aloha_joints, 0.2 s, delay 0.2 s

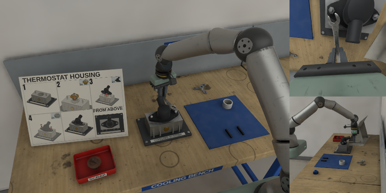R joints -3 46 24 81 -20 57 19, 619 192 954, 0 0 -100, -22 98 0, 12. Torso joints 552. Camera -142 477 1657, 73 -19 -66, -26 -96 -1
[-0.060, 0.805, 0.419, 1.405, -0.356, 1.001, 0.338, 0.11, 0.552]

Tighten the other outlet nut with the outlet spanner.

[-0.065, 0.813, 0.414, 1.416, -0.359, 0.983, 0.344, 0.00, 0.552]
